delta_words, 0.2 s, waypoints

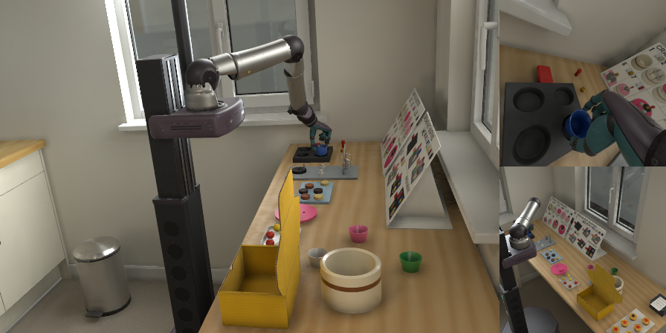R 252 658 2110, 0 100 0, 85 0 52, 33, tips 15 14 124, 15 79 125, 6 45 65, -10 42 57, -22 41 52. Base. Camera 719, -3 32 95, 100 10 0

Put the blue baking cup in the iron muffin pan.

R down 20 near 1 tipaway 0 close 15t500507499i501492500m500500500r500500500l500500500 B500500500
